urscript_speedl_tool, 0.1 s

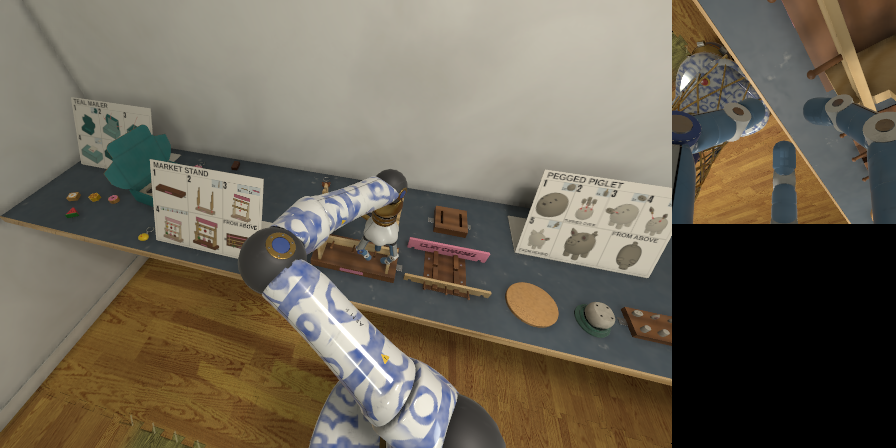R 115 661 478, -1 100 0, 96 1 27, 32, tips 0 -24 146, 21 12 146, -20 12 146. Base. Head 2 48. Camera 1607, 0 74 67, 100 0 0

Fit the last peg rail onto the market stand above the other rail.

speedl(in_tool([-0.144, 0.140, 0.062, 0.05, 0.01, 0.08]), a=5)
rq_move(198)
set_thumb([0.000, 0.000, 0.000])
set_index([0.000, 0.000, 0.000])
set_middle([0.000, 0.000, 0.000])
set_base([0.000, 0.000, 0.00])
set_head([0.00, 0.00])
